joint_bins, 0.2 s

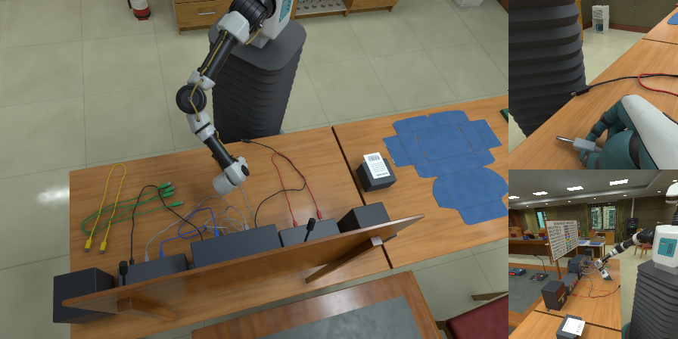R joints -21 59 75 109 -91 -76, 122 -443 18, -55 28 -79, 45 89 1, 2, tips 16 34 124, 17 57 125, 7 44 65, -10 41 58, -21 40 53. Torso joints 433. Base. Camera 453 -997 1231, -17 42 -89, 86 51 8

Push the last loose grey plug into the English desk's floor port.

106 154 148 154 148 136 0 129 131 127 129 126 127 128 128 127 128 128 128 128 128 127 128 128 128 128
